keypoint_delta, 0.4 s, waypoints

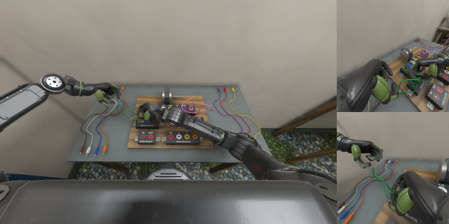R -156 494 298, -77 61 -19, -24 0 97, 2, tips 15 34 107, 18 57 109, 6 45 62, -10 43 56, -22 42 51. L -247 431 348, 54 81 -25, -42 0 -91, 12, tips 17 -28 106, 18 -66 108, 6 -44 74, -10 -40 66, -21 -39 59. Base. Head 0 56. Camera 582, 0 83 56, 100 0 0

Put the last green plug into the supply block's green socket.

R505521504486478497488479488t503514493i503487492m500500499r500500500l501500500 L500500500498500496502500504t500500501i500501500m500500500r500500500l501500499 B500500500 E500499
